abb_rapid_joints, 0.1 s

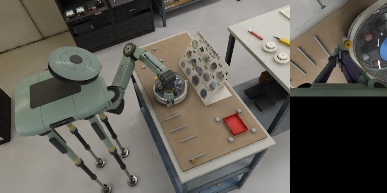R joints -52 113 68 123 -121 -95 -47, 566 -105 88, 0 0 -100, 49 87 0, 0. Torso joints 598. Base. Camera 304 -905 1312, 9 60 -80, 94 -32 -14
MoveAbsJ [-51.6,112.7,68.2,122.7,-120.6,-94.7,-47.5], vmax, fine, tool0;
g_MoveTo 0.0;
Set_torso [597.5];
Set_base [0.0,0.0,0.0];

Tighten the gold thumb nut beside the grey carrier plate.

MoveAbsJ [-51.7,112.8,68.1,122.7,-120.7,-94.6,-47.4], vmax, fine, tool0;
Set_base [0.0,0.1,0.0];
